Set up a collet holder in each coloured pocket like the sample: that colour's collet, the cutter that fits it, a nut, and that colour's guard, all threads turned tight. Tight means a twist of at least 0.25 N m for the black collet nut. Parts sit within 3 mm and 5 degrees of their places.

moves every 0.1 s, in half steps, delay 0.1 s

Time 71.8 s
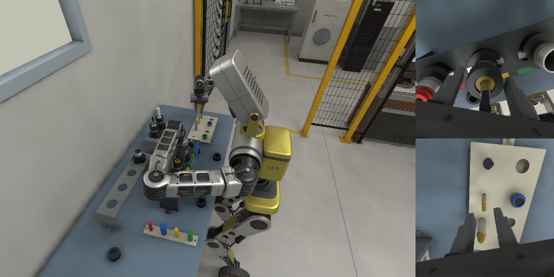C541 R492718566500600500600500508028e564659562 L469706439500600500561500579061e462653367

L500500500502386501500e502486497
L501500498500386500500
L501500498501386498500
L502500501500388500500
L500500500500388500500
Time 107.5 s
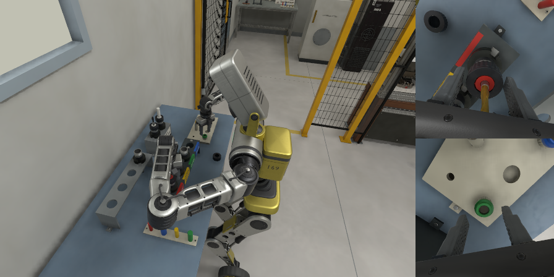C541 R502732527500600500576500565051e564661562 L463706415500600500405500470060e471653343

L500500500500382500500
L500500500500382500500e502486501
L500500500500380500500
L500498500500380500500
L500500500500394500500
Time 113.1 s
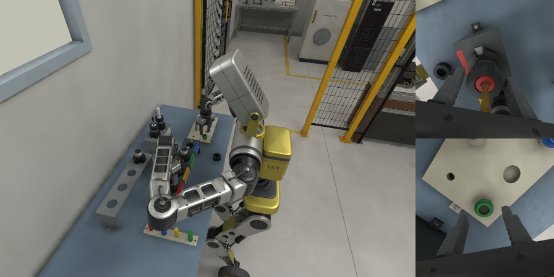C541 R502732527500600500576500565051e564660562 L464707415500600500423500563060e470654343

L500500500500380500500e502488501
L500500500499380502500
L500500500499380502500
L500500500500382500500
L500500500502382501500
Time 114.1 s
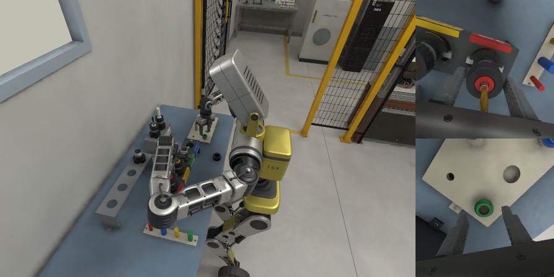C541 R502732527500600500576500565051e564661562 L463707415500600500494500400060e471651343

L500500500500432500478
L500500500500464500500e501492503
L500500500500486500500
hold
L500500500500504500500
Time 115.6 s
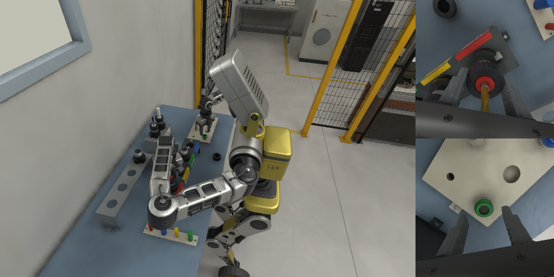C541 R502732527500600500576500565051e564661562 L463707415500600500408500462050e470653343

L500500500500618500500e500502500
L500500500500620500500
L500500500500620500500
L498500499500618500500
L498500499500618500500e500502500
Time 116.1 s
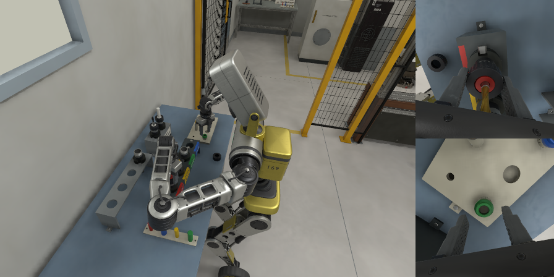C541 R502732527500600500576500565051e564661562 L464707415500600500423500564050e470655343

L498500499500620500500
L498500499500620500500
L500500500500618500500
L500500500500618500500e500500500
L500500500500616500500
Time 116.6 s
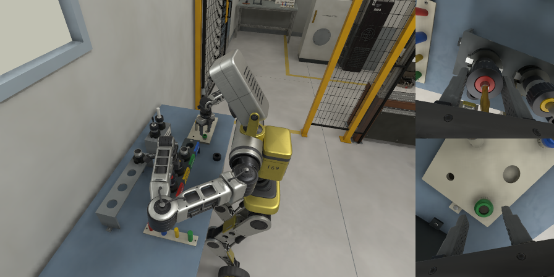C541 R502732527500600500576500565051e564661562 L464707415500600500521500598050e470656343

L500500500500594500500
R500504500 L500500500500570500500
R498518499 L500500500500550500500
R497534501 L500500500500538500500
R497536501 L500500500500528500500
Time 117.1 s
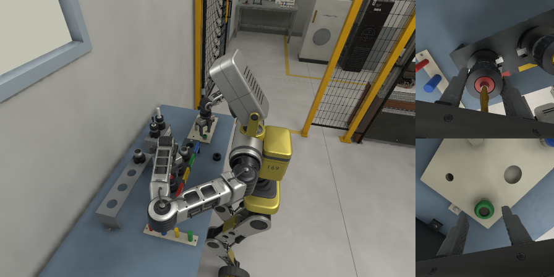C541 R502733527500600500576500565051e563661562 L463707415500600500576500565049e470657343

R500526500 L500500500500520500500
R501514498 L498500499500512500500
hold
R500500500
hold
hold
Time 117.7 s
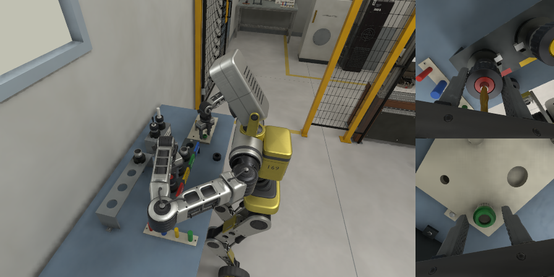C541 R502739527500600500576500565051e561661562 L463707415500600500584500554050e470657343

L501500498500510500500
L501500498500518500500
L498500499500522500500
L500500500500522500500
hold
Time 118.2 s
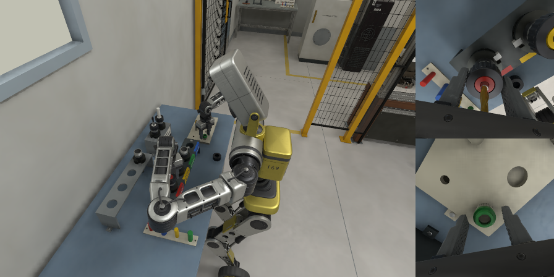C541 R502739527500600500576500565051e561661562 L464707415500600500590500543050e470657343

hold
L498500499500502500500
hold
hold
L500500500500508500500
L500500500500518500500
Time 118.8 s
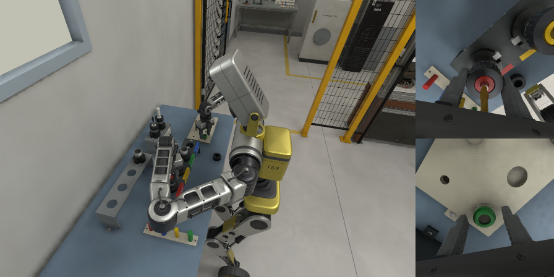C541 R502739527500600500576500565051e561661562 L464707415500600500592500539049e470658343

L500500500500524500500
L499500502500524500500
L499500502500516500500
hold
hold
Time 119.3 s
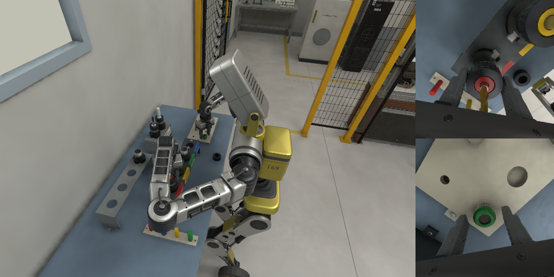C541 R502739527500600500576500565051e561661562 L464707415500600500597500526050e470658343

R500500500498500499470 L498500499500502500513
hold
hold
hold
R500498500 L502496501
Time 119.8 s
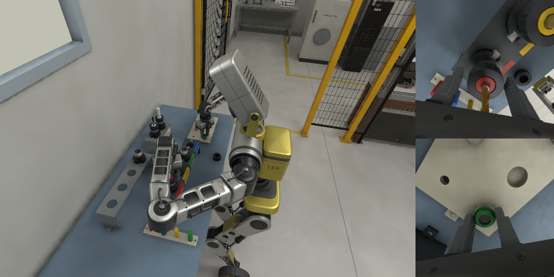C541 R502739527500600499576500565032e561661562 L463707415500600500597500525063e470658343

R498478499 L502476501e501482498
R498454496 L500452500
R492430479502496501500 L500424500
R484416457501492498500 L500406500
R474416438501484498500 L491410507500496500500
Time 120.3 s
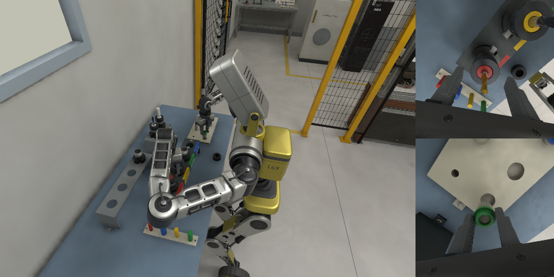C541 R501728524500600500574500567032e562660562 L463695415500600500597500525063e470653344

R467424427500478500500e422458493 L480432518500490500500
R464432420500476500500e412450487 L454466542502476501500
R464436416500474500500e405450476 L431496564505460503500
R462444412498474499500e405452468 L421518574505450503500
R461450409497474501500e406454458 L418528574507446504496
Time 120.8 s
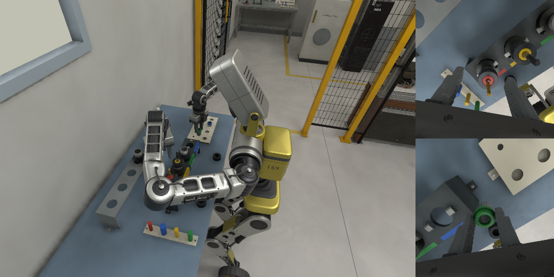C541 R492709504500600500559499581032e541649559 L452683425499600502589500545063e467646353

R461454406499474502500e406452446 L415532575507444504500
R460456404500472500500 L414532577506442506500
R458458403500472500500 L414532577505442508500
R460462404497474501500 L415532575505444508500
R463470410497476501500 L420534571504446509500
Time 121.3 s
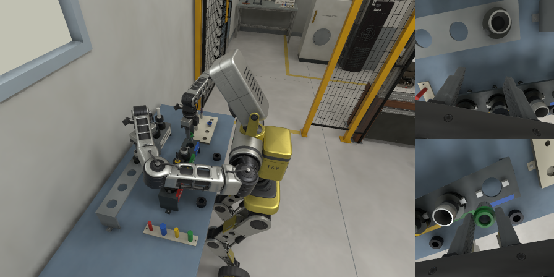C541 R482698481501600501539499592032e516638544 L433690443494600505560500580059e462647374

R466478421499478502500 L426538565504448509500
R476500446499484502500e463492452 L446540547502460508500
R488518469500492500500 L468538525501476505500
R496518488500496500500 L487524511502490504500
hold
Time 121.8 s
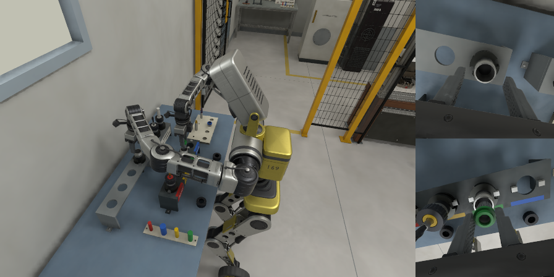C541 R475696463501600500523500597032e503635530 L417700458487599503524500597059e463651395

hold
hold
hold
hold
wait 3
R502504501 L500518500500492500500
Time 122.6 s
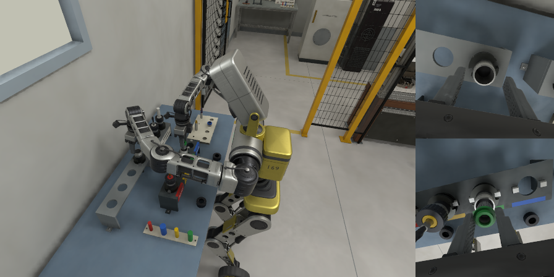C541 R475696463500600500523500597032e502635530 L417701458487599504523500597059e463652395

R502510501 L502536501500484500500
R502520501 L502548501500480500500
R500524500 L500546500500482500500
R501526498 L500536500
R501524498 L500526500500496500500
